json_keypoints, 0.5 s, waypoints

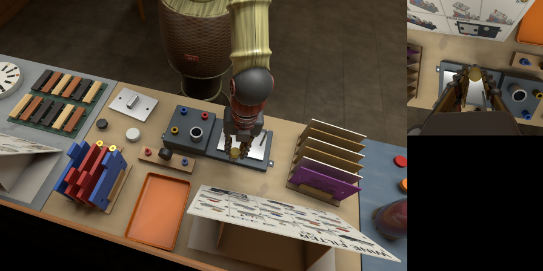R 639 254 133, 1 2 -100, 19 -98 -1, 28. Base. Camera 983 227 785, -49 -10 -87, -23 97 2
{"arm": {"points": [637.3, 251.8, 252.9, 634.3, 277.1, 133.2, 643.2, 230.0, 132.6]}, "base": [0.0, 0.0, 0.000]}

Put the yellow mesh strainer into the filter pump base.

{"arm": {"points": [578.9, 117.8, 292.0, 574.4, 141.4, 172.2, 584.4, 96.2, 171.8]}, "base": [0.1, 0.0, 0.000]}
